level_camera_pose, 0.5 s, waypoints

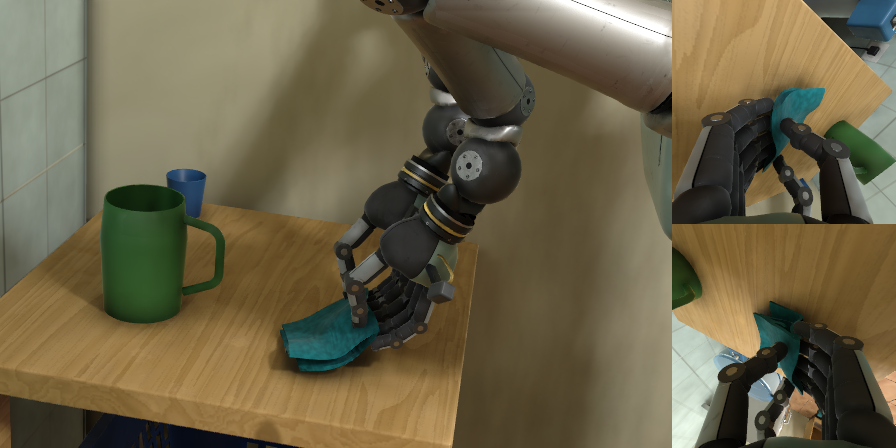R 72 546 1178, -44 87 -21, 89 45 3, 6, tips 0 -5 142, 23 19 147, 0 19 148, -23 19 147. L 82 546 1101, -48 87 9, -87 -46 -19, 8, tips 0 4 141, 23 -20 147, 0 -21 148, -23 -18 148. Camera 615, 3 36 93, 100 -9 0
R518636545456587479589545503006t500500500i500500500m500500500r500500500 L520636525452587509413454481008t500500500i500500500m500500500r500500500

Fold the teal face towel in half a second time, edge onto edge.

R525642546455587479588547503000t500507497i500498500m500496499r500496499 L527642526450586507414452481000t500493497m500507498r500505499
